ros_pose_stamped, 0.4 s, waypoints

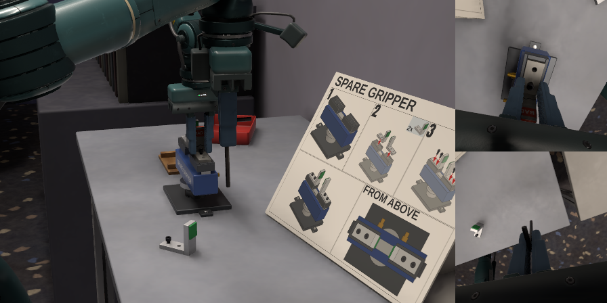R 390 -362 271, 1 0 -100, -17 -99 0, 5. L 451 34 127, 1 0 -100, -100 1 -1, 20. Base. Camera 144 -1207 541, 27 91 -31, 96 -28 0
right_pose: {position: {x: 0.3900, y: -0.3623, z: 0.2712}, orientation: {x: 0.996, y: -0.084, z: 0.003, w: 0.000}}
right_gripper: {position: 0.0046}
left_pose: {position: {x: 0.4514, y: 0.0340, z: 0.1272}, orientation: {x: -0.704, y: 0.710, z: -0.003, w: 0.002}}
left_gripper: {position: 0.0196}
base: {forward: 0.0000, left: 0.0000, turn_left: 0.000}

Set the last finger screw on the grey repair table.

right_pose: {position: {x: 0.3899, y: -0.3617, z: 0.2712}, orientation: {x: 0.996, y: -0.084, z: 0.003, w: 0.000}}
right_gripper: {position: 0.0000}
left_pose: {position: {x: 0.4515, y: 0.0340, z: 0.1276}, orientation: {x: -0.701, y: 0.713, z: -0.004, w: 0.003}}
left_gripper: {position: 0.0000}
